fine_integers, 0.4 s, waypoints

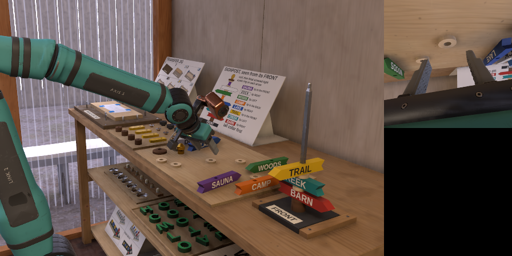R 585 -34 886, 66 14 -74, -21 98 0, 60. Camera -241 -982 1288, 61 75 -26, 78 -62 1
58478,-3375,88555,-2597,23926,953,5974

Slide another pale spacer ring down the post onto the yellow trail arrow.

60968,-2876,84739,-2600,23930,949,5974
